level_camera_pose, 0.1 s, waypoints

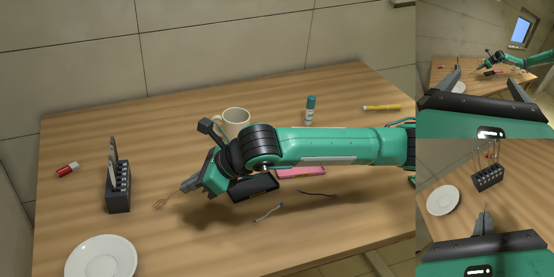R -57 606 586, -69 69 20, 27 -1 96, 2. L -133 417 179, 24 7 97, 97 -2 -24, 110. Camera 714, -1 63 78, 100 2 0
R486651396431569520527499596002 L467604295524507597597498476110

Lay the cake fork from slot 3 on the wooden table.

R492658395435574518527499596004
